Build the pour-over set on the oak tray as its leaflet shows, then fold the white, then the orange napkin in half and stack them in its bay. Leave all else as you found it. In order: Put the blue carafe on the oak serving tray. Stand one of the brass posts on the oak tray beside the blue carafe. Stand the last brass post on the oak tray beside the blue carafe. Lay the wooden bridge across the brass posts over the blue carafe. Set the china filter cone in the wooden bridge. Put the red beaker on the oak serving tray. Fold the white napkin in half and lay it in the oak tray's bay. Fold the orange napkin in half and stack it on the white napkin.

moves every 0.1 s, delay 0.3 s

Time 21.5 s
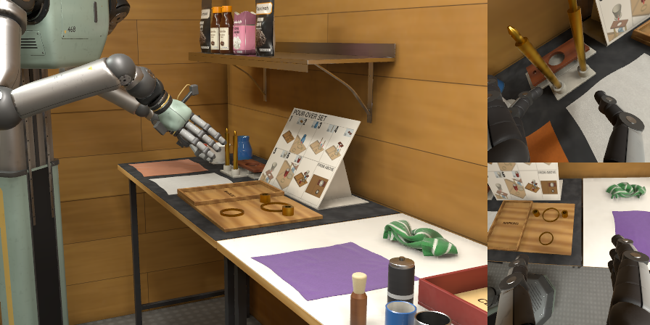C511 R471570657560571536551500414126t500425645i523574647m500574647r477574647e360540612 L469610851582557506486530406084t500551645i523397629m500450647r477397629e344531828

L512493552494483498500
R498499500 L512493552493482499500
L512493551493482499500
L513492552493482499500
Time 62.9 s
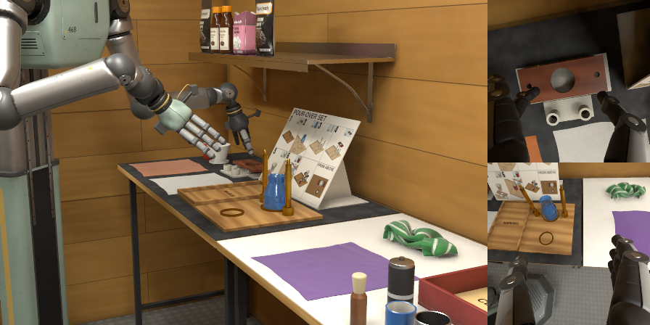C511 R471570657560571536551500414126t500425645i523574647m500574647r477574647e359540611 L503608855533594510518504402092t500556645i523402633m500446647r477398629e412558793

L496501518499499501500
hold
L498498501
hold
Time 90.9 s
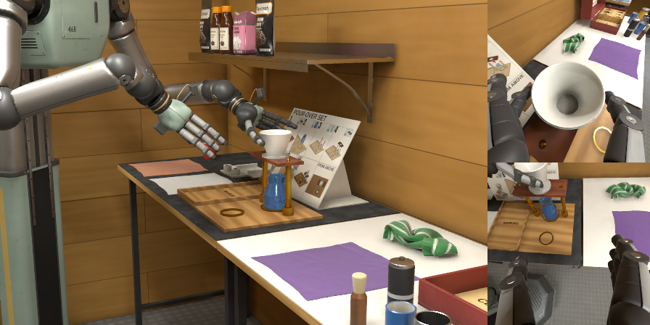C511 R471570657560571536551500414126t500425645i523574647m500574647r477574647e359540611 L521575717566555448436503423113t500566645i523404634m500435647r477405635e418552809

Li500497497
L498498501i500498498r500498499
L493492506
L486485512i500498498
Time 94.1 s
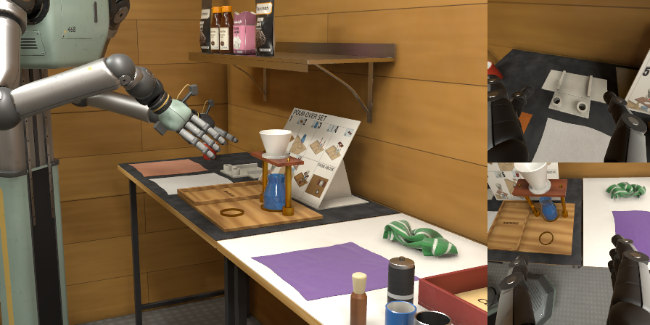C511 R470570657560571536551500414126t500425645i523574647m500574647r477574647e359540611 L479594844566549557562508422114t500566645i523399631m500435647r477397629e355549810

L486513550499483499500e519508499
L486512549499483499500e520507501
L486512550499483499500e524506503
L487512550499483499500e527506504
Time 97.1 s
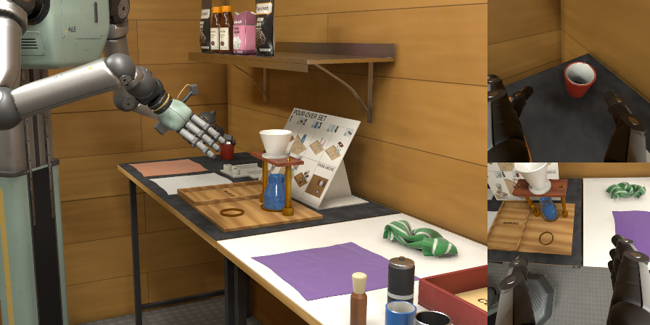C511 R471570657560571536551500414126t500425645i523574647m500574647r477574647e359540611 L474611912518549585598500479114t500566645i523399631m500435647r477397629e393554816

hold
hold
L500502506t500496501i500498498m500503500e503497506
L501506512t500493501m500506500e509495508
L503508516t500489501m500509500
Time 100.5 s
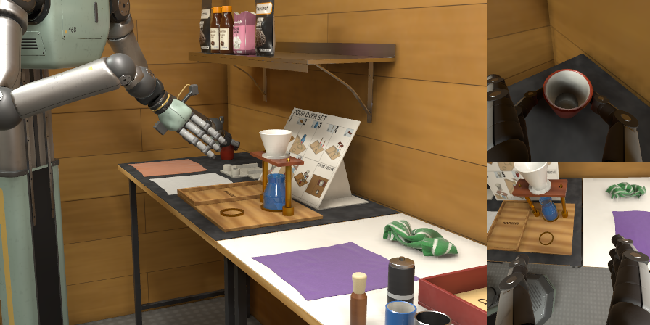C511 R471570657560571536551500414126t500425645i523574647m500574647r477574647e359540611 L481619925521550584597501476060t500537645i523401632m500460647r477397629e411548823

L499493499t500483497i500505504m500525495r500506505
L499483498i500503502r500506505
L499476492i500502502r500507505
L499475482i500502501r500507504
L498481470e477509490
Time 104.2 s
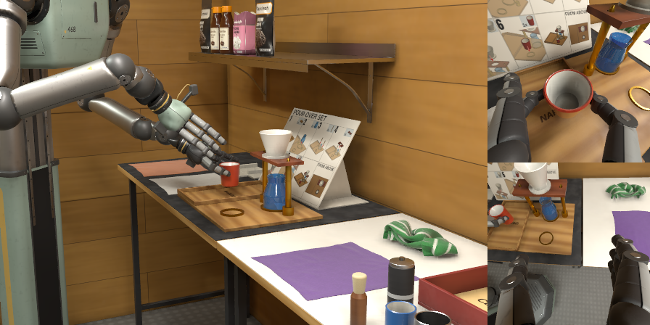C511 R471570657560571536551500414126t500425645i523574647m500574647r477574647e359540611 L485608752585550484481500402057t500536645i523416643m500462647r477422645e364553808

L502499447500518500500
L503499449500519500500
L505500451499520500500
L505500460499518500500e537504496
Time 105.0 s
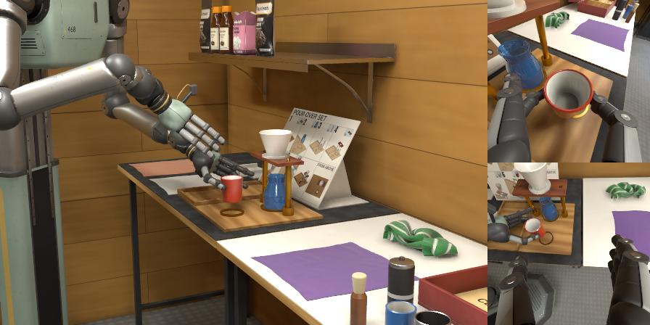C511 R470570657560571536551500414126t500425645i523574647m500574647r477574647e359540611 L488609707565550443434500425057t500536645i523417643m500462647r477422645e388559803

hold
L499499501500501500500
L500499501
hold
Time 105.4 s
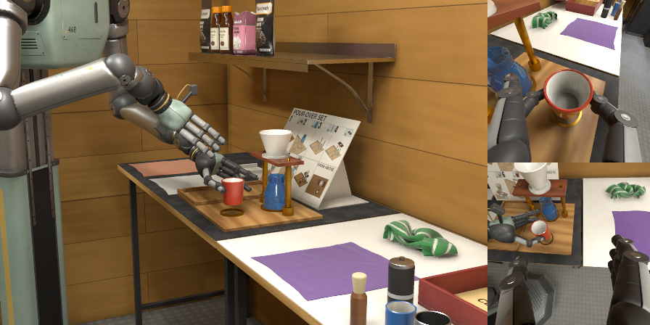C511 R470570657560571536551500414126t500425645i523574647m500574647r477574647e359540611 L489609702561550438429500430057t500536645i523417643m500462647r477422645e392559802

hold
hold
hold
hold
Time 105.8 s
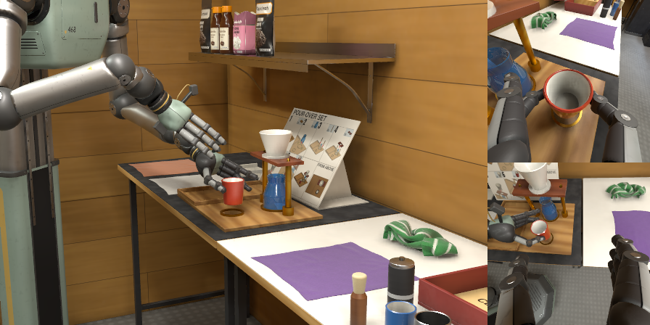C511 R471570657560571536551500414126t500425645i523574647m500574647r477574647e359540611 L489609703560550438428500431057t500536645i523417643m500462647r477422645e393559803

L499499501
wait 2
L498502502
L497506502
L497509502
L497509501
L498509501
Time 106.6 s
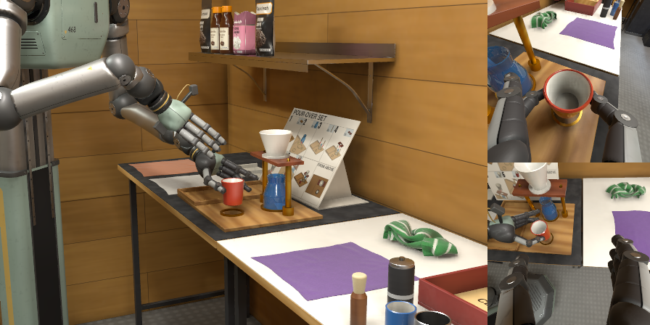C511 R470570657560571536551500414126t500425645i523574647m500574647r477574647e359540611 L489610703560550438428500431057t500536645i523417643m500462647r477422645e393559803

L499509500
L499509500
L499508501
hold
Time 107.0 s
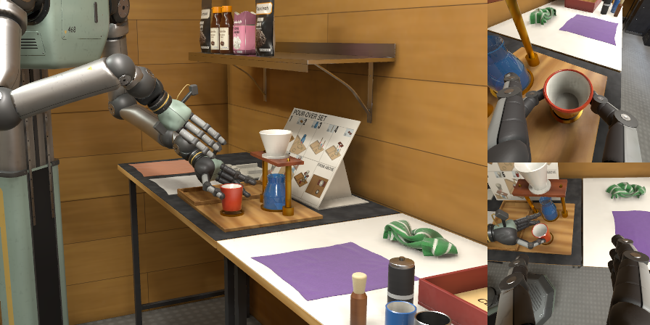C511 R470570657560571536551500414126t500425645i523574647m500574647r477574647e359540611 L488614703560550438428500431057t500536645i523416643m500462647r477422645e392559802

hold
hold
Ri500505498r500505498
Ri500514493r500514493
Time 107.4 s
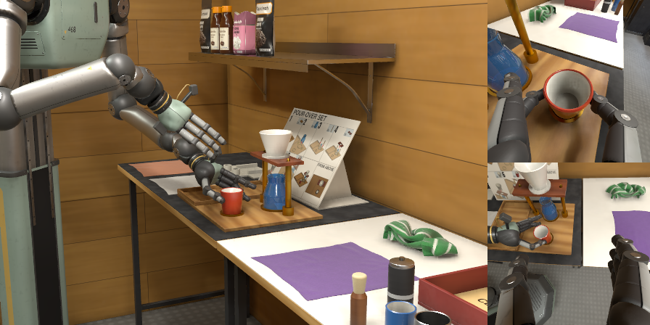C511 R470570657560571536551500414126t500425645i523574647m500574647r477574647e359540611 L488617703560550438428500431057t500536645i523417643m500462647r477422645e392560801

Ri500523487r500523487
hold
Ri500513491r500513491
Ri500510492r500510492
hold
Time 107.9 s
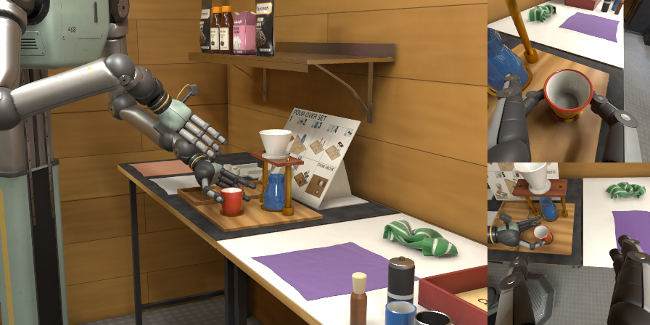C511 R470570657560571536551500414126t500425645i523586641m500574647r477586641e359540611 L488617703560550438428500431057t500536645i523416643m500462647r477422645e392560801

hold
Rt500502500m500499500 L500501501t500487498i500496497m500519497
Rt500505500m500495500 Lt500496499i500498499m500507499
Rt500508500m500492500 Lt500501500i500499500m500499500
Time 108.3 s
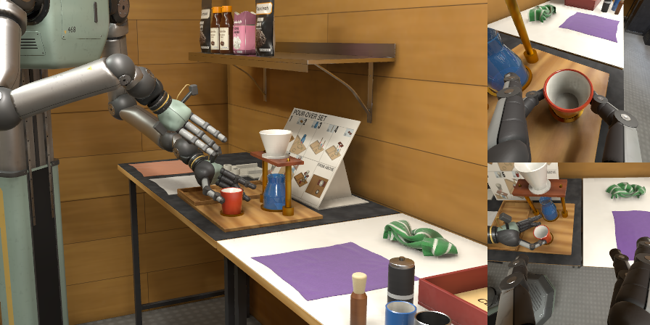C511 R470570657560571536551500414126t500424645i523601630m500574647r477601630e359540611 L488617703560550438428501431057t500536645i523417643m500462647r477422645e392560801

Rt500510500m500490500
Rt500511500m500489500 Lm500499500
Rt500509500m500489500 Lt500501500m500499500
Rt500507499m500489499 Lt500504500i500497498m500497500r500496498
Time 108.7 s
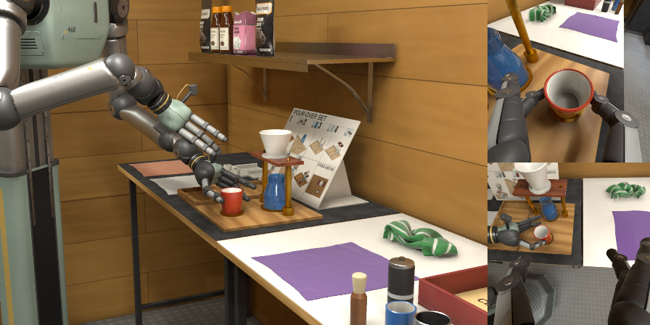C511 R470570657560571536551500414119t500430645i523603629m500567647r477603629e359540611 L488617703560550438428501431060t500538645i523416643m500461647r477422645e392560801

Rt500506499m500489499 Lt500509500i500492495m500494500r500489494
Rt500506500m500489500 Lt500511500i500487491m500491500r500486492
Rt500507500m500489500 Lt500510500i500487491m500491500r500485491
Rt500508500m500489500 Li500490492m500494500r500487491
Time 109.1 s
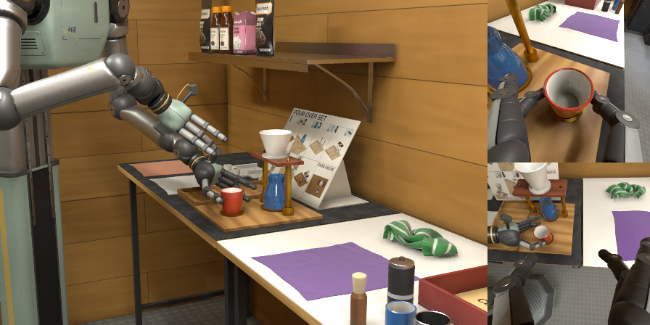C511 R470570657560571536551500414096t500441645i523603629m500554647r477603629e359540611 L488617703560550438428500431063t500540645i523415642m500459647r477420645e392560801

Rt500509500m500495500 Lm500498500r500490492
Rt500509500m500495500 Li500495496
Rt500509500m500496500
Rt500509499m500497500 Li500498498r500494494
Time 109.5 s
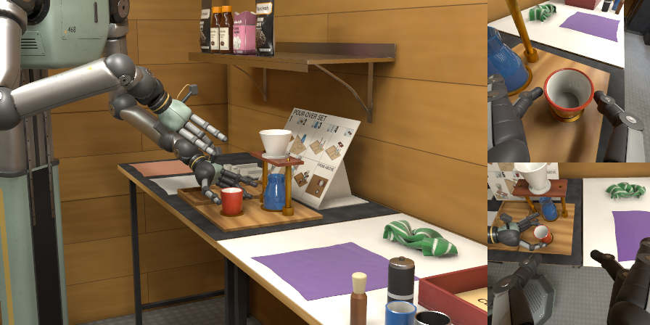C511 R470570657560571536551500414076t500448645i523603629m500541646r477603629e359540611 L488617703560550438428500431082t500550645i523402633m500450647r477403634e392560801

Rt500498500 Lr500493494
Rt500505499i500497502m500487498r500497502
Rt500501500i500499500m500499500r500499500 Li500497497r500496496
Rt500505500i500501500r500501500 Lr500499499
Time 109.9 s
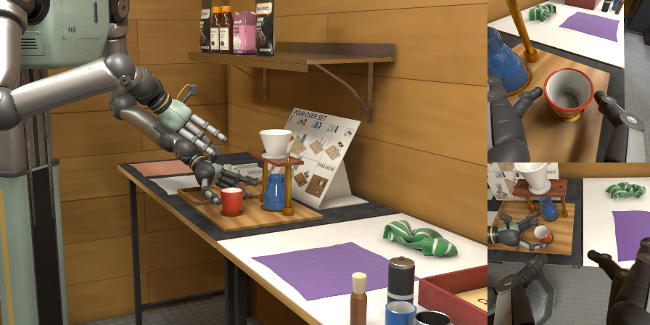C511 R470570657560571536551500414063t500457645i523603629m500538646r477603629e359540611 L488617703560550438428500431083t500551645i523399631m500450647r477402633e392560801

Rt500504500m500506501
hold
hold
L498498501
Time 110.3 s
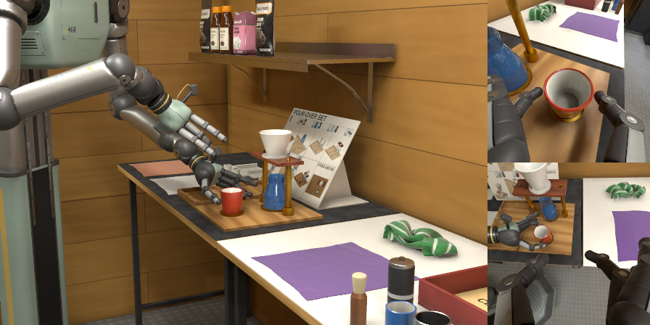C511 R470570657560571536551500414059t500459645i523602629m500535646r477602629e359540611 L488617703560550438428500431083t500551645i523400631m500450647r477397629e392560801

L493491506
R498499501 L488484513
R494499500 L482478519500499501500
R487499499 L477474521500497502500
R470499497 L474477518501494505500
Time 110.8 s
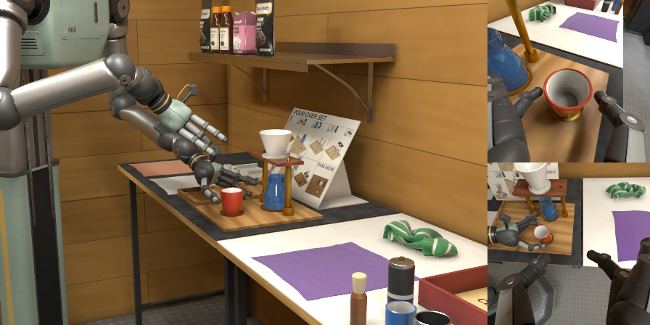C511 R471570657560571536551500414058t500461645i523603629m500537647r477603629e359540611 L487616704560550438428500431083t500551645i523400631m500450647r477397629e391559802

R454499494 L473482514502492508500e477494509
R449499492 L474486510502491509500e479495504
R452499493 L477489508502491509500
R463500496 L483492507501493507500
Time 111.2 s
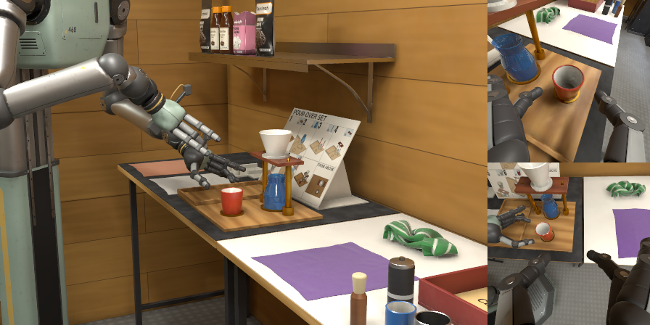C511 R464570656560571536551500414058t500461645i523603629m500537647r477603629e353539610 L478606712561553441431498427083t500551645i523400631m500450647r477397629e381556811

R476500498 L489494506501496505500
R488499500 L495497504
hold
hold
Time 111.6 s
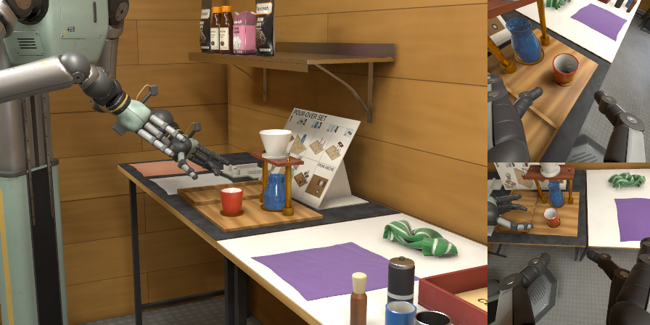C511 R444569653561571536551500414058t500461645i523603629m500537647r477603629e332533605 L468601716560562450441492419083t500551645i523400631m500450647r477397629e373554812

hold
hold
B502506502
B504517505
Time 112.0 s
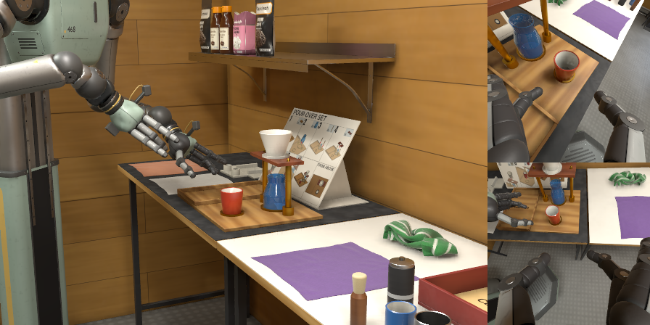C511 R441569653561571536551500414058t500461645i523603629m500537647r477603629e329531605 L467601717559564451443491418083t500551645i523400631m500450647r477397629e371554812

B507530508
B510540511
B512549514
B513556516
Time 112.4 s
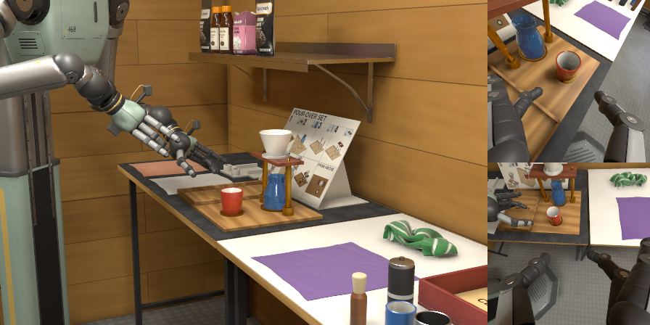C511 R443569654560571536551500414058t500461645i523603629m500537647r477603629e331531607 L468600719560564452443491418083t500551645i523400631m500450647r477397629e373554814

B514561517
B515562518
B515560518
B514558517
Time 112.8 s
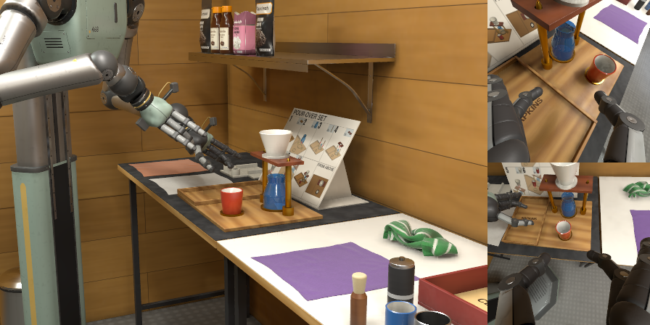C511 R459569677559571539555500416058t500461645i523603629m500537647r477603629e349532624 L481601742562564454447491416083t500551645i523400631m500450647r477397629e381554833

B512552515
B511545513
B508534510
B505523507
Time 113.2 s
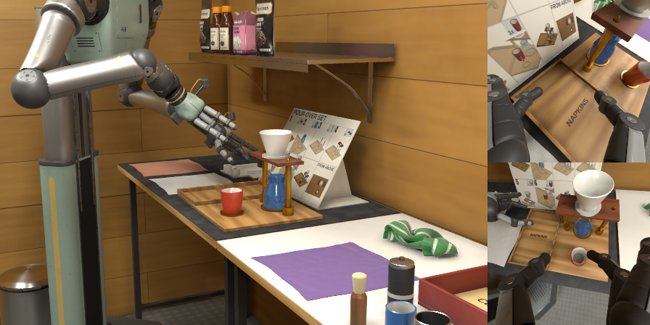C511 R477569705557571541559500419058t500461645i523603629m500537647r477603629e369531646 L496601772564564457451490413083t500551645i523400631m500450647r477397629e391554856

B503511503
R497500496
hold
L499499499500499500500
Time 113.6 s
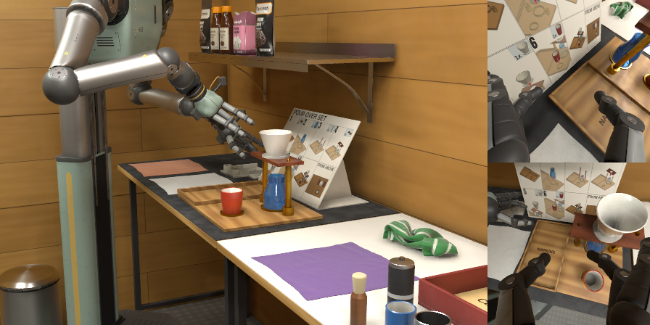C511 R487569724555572543562500421058t500461645i523603629m500537647r477603629e381531660 L504601791565564459454490412083t500551645i523400631m500450647r477397629e396554871

L500500502
hold
hold
hold
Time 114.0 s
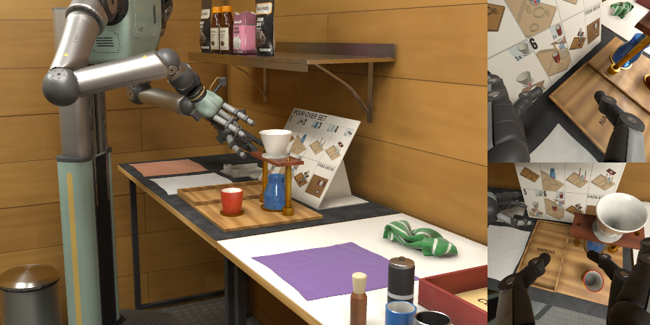C511 R486569722555571544562500421058t500461645i523603629m500537647r477603629e381531661 L503601789565564460454491411083t500551645i523400631m500450647r477397629e396554871

hold
hold
R499500501
R499501503499499499500
